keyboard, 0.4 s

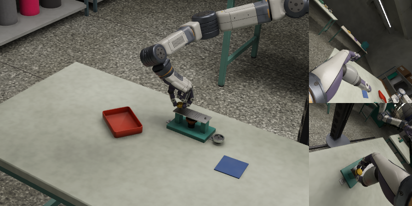R 131 986 1606, 0 100 0, 100 0 -6, 18, tips 14 31 124, 24 64 125, 6 63 125, -10 43 56, -22 42 51. L 731 798 1219, -95 0 30, 30 7 95, 96, tips 15 12 123, 21 -106 124, 4 -106 125, -13 -107 122, -28 -104 102. Base. Camera 1082, 2 52 85, 100 -4 0

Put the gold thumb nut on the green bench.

R> r4 e1 x15 thumb -1 -3 0 index 0 1 0
